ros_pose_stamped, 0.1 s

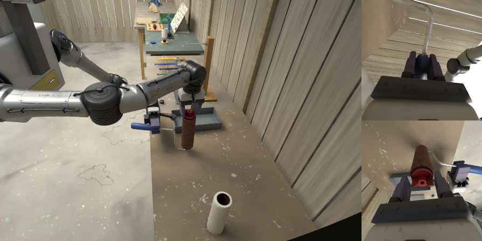R 677 -7 244, 0 2 -100, -95 -30 -1, 54. L 529 5 127, 24 -97 0, 0 0 100, 28. Base. Camera 652 -710 753, -1 78 -62, 100 5 4
right_pose: {position: {x: 0.6768, y: -0.0065, z: 0.2441}, orientation: {x: -0.806, y: 0.592, z: 0.003, w: 0.008}}
right_gripper: {position: 0.0543}
left_pose: {position: {x: 0.5291, y: 0.0053, z: 0.1266}, orientation: {x: 0.701, y: 0.084, z: 0.084, w: 0.703}}
left_gripper: {position: 0.0276}
base: {forward: 0.0000, left: 0.0000, turn_left: 0.000}

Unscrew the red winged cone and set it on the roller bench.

right_pose: {position: {x: 0.6764, y: -0.0065, z: 0.2437}, orientation: {x: -0.632, y: 0.775, z: 0.006, w: 0.008}}
left_pose: {position: {x: 0.5293, y: 0.0053, z: 0.1267}, orientation: {x: 0.701, y: 0.085, z: 0.084, w: 0.703}}
left_gripper: {position: 0.0008}
base: {forward: -0.0001, left: 0.0001, turn_left: 0.000}
